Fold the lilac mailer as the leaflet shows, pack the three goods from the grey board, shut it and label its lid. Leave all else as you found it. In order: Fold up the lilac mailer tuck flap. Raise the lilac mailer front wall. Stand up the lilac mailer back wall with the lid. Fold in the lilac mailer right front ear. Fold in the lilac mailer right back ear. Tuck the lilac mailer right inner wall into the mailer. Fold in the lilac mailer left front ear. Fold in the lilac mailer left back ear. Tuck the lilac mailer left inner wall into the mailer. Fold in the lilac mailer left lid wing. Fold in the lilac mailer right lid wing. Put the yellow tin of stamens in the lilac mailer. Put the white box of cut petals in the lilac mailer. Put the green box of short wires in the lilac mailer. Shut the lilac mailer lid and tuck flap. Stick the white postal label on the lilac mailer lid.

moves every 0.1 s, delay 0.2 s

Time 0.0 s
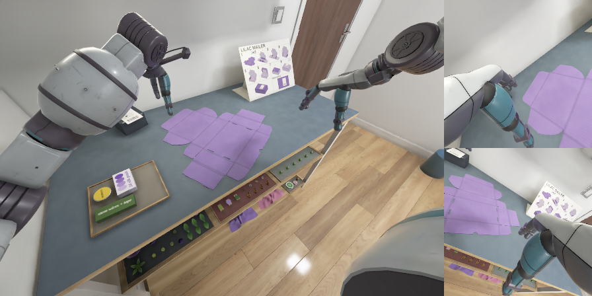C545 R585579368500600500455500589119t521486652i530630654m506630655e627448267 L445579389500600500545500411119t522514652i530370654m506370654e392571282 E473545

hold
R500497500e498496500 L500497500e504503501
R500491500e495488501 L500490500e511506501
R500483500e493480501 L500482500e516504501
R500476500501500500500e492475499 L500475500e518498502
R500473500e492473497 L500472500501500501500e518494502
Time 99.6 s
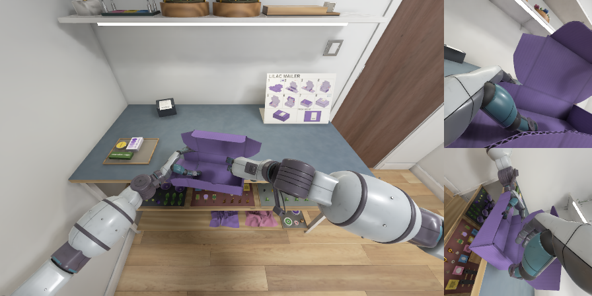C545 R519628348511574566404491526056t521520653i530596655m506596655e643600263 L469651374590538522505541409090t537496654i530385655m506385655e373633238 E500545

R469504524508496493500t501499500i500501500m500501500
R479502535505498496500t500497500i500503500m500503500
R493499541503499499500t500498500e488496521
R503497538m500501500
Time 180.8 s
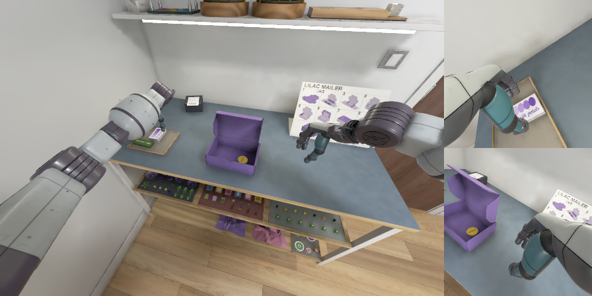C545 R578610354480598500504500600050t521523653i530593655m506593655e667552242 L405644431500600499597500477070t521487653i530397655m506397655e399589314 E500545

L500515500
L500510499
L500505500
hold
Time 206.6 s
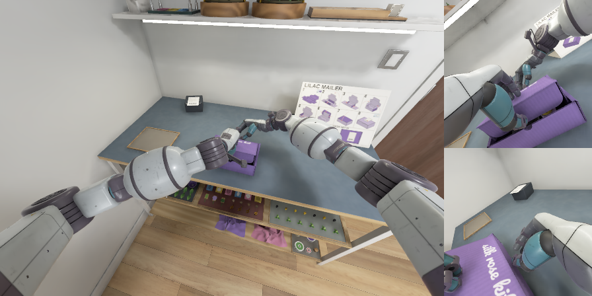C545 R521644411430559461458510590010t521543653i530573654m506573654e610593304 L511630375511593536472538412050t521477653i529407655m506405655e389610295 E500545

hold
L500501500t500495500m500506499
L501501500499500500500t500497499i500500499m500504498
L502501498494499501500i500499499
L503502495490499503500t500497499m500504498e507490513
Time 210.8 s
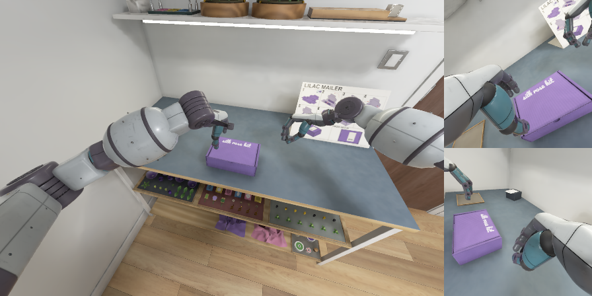C545 R576623386463592484453496588002t522548652i530570653m506572654e654569269 L497613378503599510470510405074t522489653i530395654m506395654e385593304 E500545

R504488472507492485500t500501501i500498501m500496500
R503489473507493486500t500505500i500495500m500495500
R503491479506494489500i500495500m500495500
R503493485504496492500t500505498i500496498m500498499
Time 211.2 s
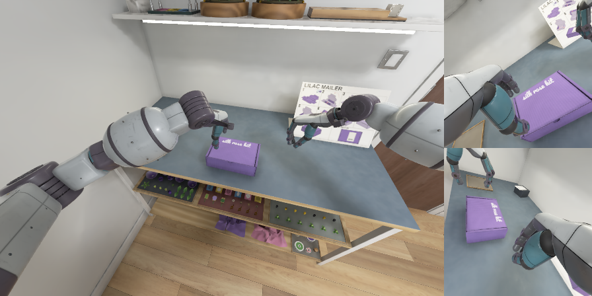C545 R579618375487599493443498582002t522547653i530570655m506569655e660561260 L497613378503599510470510405074t522489653i530395654m506395654e384593304 E500545

R501497492502498496500t501515495i500490496m500495498
Rt503526490i499483493m501492496
Rt502519493i499487495m501494498
Rt502510496i500491497m500498499
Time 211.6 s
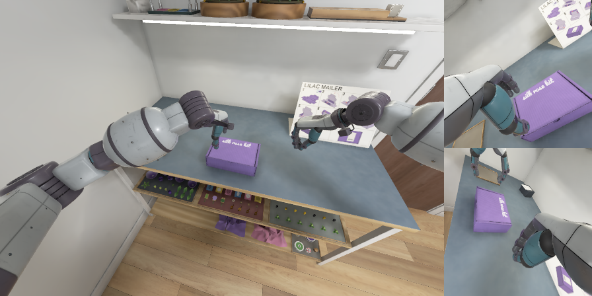C545 R580615368499600500438499578000t521552652i530566654m506565654e663558255 L497613378503599510470510405074t522489653i530395654m506395654e385593304 E500545

Rt501501499i501496499m499501501
Rt501499500i501499500m499502501 Lt500503501i499496501m500506499
Rt500499500 Lt500510501i497488501m500526488
Rm500501500 Lt500518500i494483500m501542466
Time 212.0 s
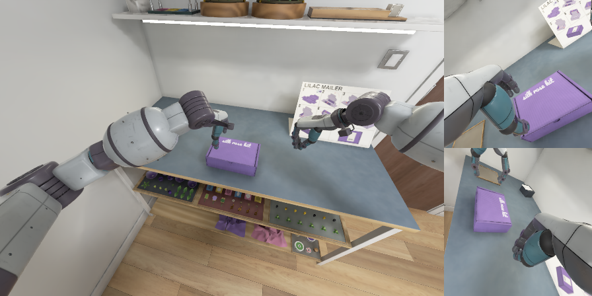C545 R580616368499600500437500578000t521553652i530566655m506563653e663558255 L497613378503599510470510405074t522489653i530395654m506395654e385593304 E500545

Lt500518499i493484499m502541448
Lt500515498i495489498m502525458
Rt501502499i500498499 Li497493498m501509474
Lm501502489
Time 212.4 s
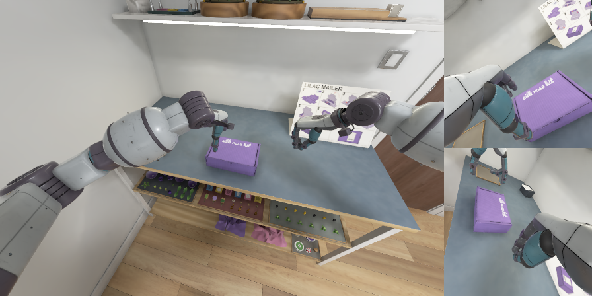C545 R580616368499600500437500578000t521551653i530566655m505564654e663558255 L497613378503599510470510405080t522509653i523375654m507441611e385593304 E500545

Lm500500494
B500501500
B503505500
R500500500 B509513500
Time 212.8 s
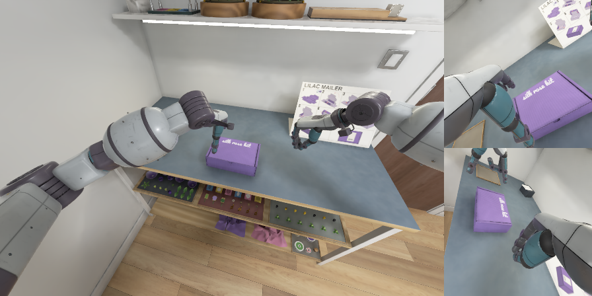C545 R580616368499600500437500578000t521551652i530566654m505564654e662558255 L497613378503599510470510405086t522514652i522370653m508445594e384593304 E500545

B515521499
Rt501502500 B519526499
B521528500
B519527500
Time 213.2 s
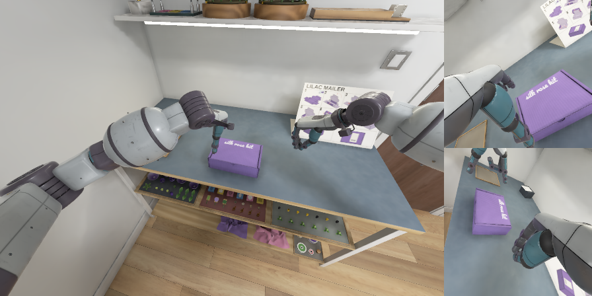C545 R580616368499600500438499578000t521551652i530566654m505564654e660558257 L497613378503599510470511405086t522514652i522370653m508445593e382593306 E500545

B515522499
Rt501503500i499497499 B510514499
hold
R503500498500500500500
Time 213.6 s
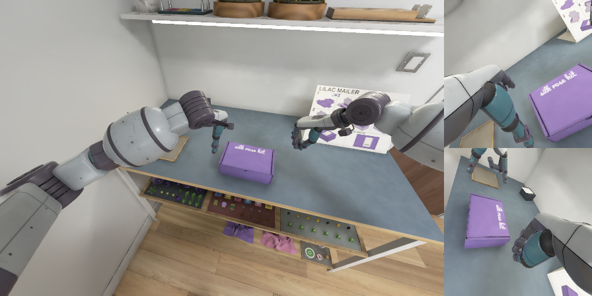C545 R580616368500600500437500578000t521551652i530566654m505564654e663558255 L497613377503599510470510405086t522514652i522370653m508445593e385593303 E500545

hold
Rt501502499i500497499
hold
hold
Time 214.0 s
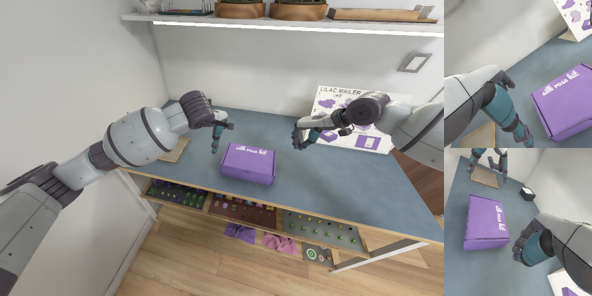C545 R580616368500600500438500578000t521552653i530566655m505565654e662558256 L497613378503599510470510405086t522514652i522370653m508445593e384593304 E500545

hold
hold
L500500501t500498501i500502501
L498500508501499500500t500499500
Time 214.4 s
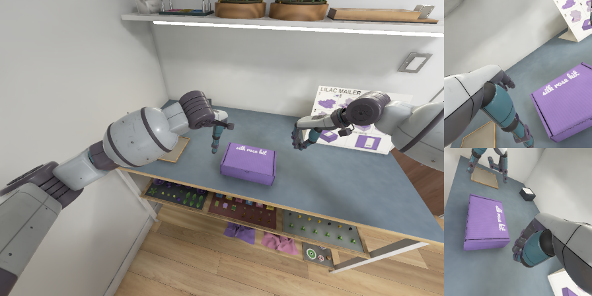C545 R580616368500600500437500578000t521552653i530566655m505564654e663558255 L497613378503599510470510405086t522514652i522370653m508445593e385593304 E500545

L494500517502498500500t500498500
Ri500498499 L491500527503497499500t500497501i500501501
L489501535505496499500t500491503i500506502m500500498
L488501538506496500500t500497501i500502500m501500500e502498503
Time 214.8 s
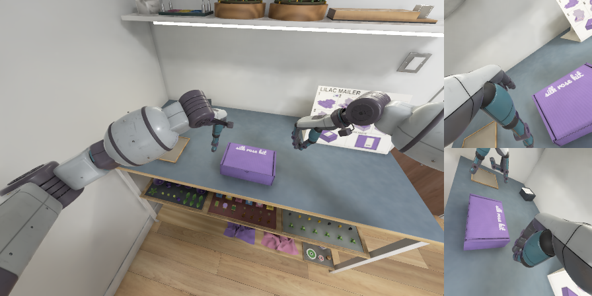C545 R580615368500600500437500578000t521552653i530566655m505564654e662558255 L496613381503599511472512405083t522513652i522374654m508445593e385593304 E500545

Ri500498500 L488501538505496500500t500497501i500505502m500501500e502497504
L488500539505496499500t500489502i500513502m500500498e504498503
L488500539506496499500t500499500i500503500m499500500e505499503
L487500538506496499500t500499499i500501499m500500501e505499504
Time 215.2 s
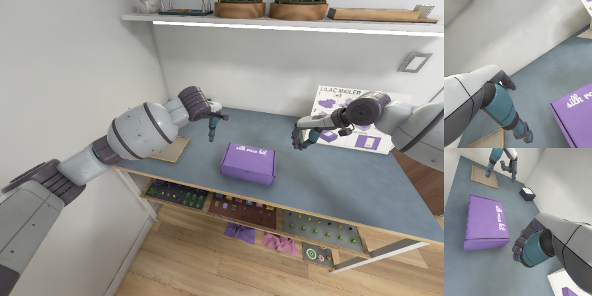C545 R580615368500600500437500578000t521552653i530567655m505565654e662557255 L490613399503598518478519404074t522507654i522379655m509446593e387592306 E500545

L487501538506496499500i499497498e506500504
L487500539506496500500t500500499i500501499e508500505
L488500538506496500500t500497500i500503500e510500506
L488502538506495499500t499496500i500504500e510501506
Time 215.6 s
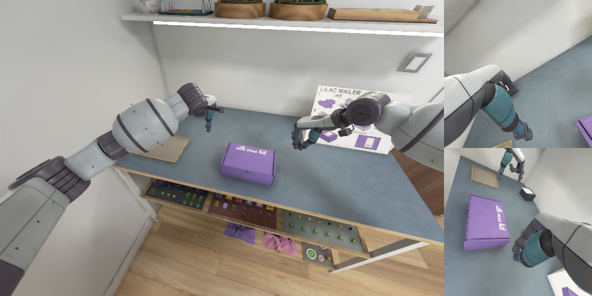C545 R580616368500600500437500578000t521552653i530566655m505564654e663558255 L486613415503597525483525405069t522504654i522383655m508446593e389591308 E500545

L488500539507495499500t499496500i500505500e511499507
L488500539506496500500t500496500i500504500
L488500539506496500500t500497500i500504500
L488501538506496499500t500497500i500504500
